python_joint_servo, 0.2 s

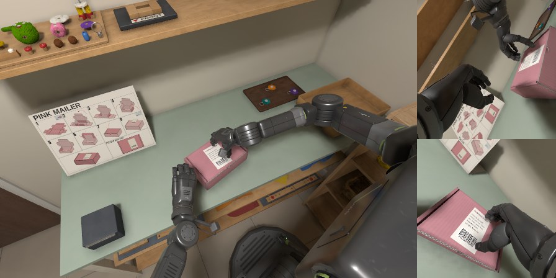R joints 66 24 -81 100 31 -81 74, 505 -28 929, 3 0 -100, 100 5 3, 71, tips 15 5 125, 21 90 126, 4 91 125, -12 93 122, -28 94 107. L joints 57 68 -89 120 126 26 -84, 478 174 990, 76 -20 -62, -36 67 -65, 22, tips 15 -28 124, 21 -66 125, 4 -65 125, -12 -66 122, -27 -68 110. Torso joints 355. Base. Camera 156 289 1640, 48 -35 -80, -64 -77 -4
right.servo_j([1.160, 0.412, -1.413, 1.752, 0.543, -1.411, 1.288])
right.gripper.move(0.071)
right.move_thumb(0.015, 0.005, 0.125)
right.move_index(0.021, 0.090, 0.126)
right.move_middle(0.004, 0.091, 0.125)
right.move_ring(-0.012, 0.093, 0.122)
right.move_little(-0.028, 0.094, 0.107)
left.servo_j([0.997, 1.185, -1.558, 2.101, 2.199, 0.446, -1.466])
left.gripper.move(0.022)
left.move_thumb(0.015, -0.028, 0.124)
left.move_index(0.021, -0.066, 0.125)
left.move_middle(0.004, -0.065, 0.125)
left.move_ring(-0.012, -0.066, 0.122)
left.move_little(-0.027, -0.068, 0.110)
torso.move(0.355)
base.move(0.000, 0.000, 0.000)

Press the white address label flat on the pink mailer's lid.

right.servo_j([1.201, 0.534, -1.412, 1.849, 0.605, -1.300, 1.169])
right.gripper.move(0.076)
right.move_thumb(0.015, 0.001, 0.124)
right.move_index(0.021, 0.093, 0.125)
right.move_ring(-0.012, 0.092, 0.122)
right.move_little(-0.028, 0.094, 0.108)
left.servo_j([0.998, 1.186, -1.558, 2.102, 2.201, 0.447, -1.468])
left.move_thumb(0.015, -0.027, 0.125)
left.move_middle(0.004, -0.065, 0.126)
